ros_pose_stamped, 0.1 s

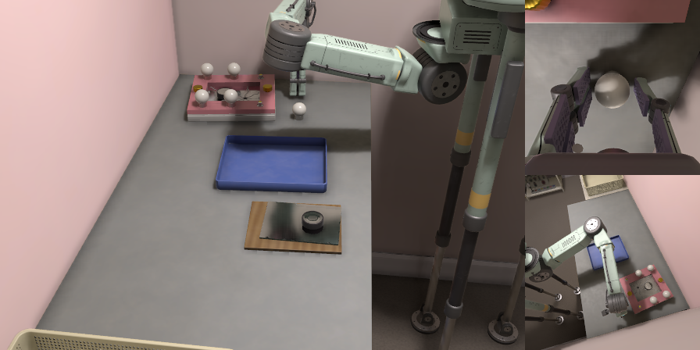R 574 -286 30, 0 0 -100, 13 -99 0, 52. Base. Camera 433 1373 860, 12 -81 -57, -99 -14 -2
pose: {position: {x: 0.5745, y: -0.2859, z: 0.0300}, orientation: {x: 0.998, y: 0.063, z: 0.001, w: 0.001}}
gripper: {position: 0.0517}
base: {forward: 0.0000, left: 0.0000, turn_left: 0.000}

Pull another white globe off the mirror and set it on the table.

pose: {position: {x: 0.5786, y: -0.2827, z: 0.0561}, orientation: {x: 0.998, y: 0.062, z: 0.001, w: 0.001}}
base: {forward: -0.0001, left: 0.0000, turn_left: 0.000}
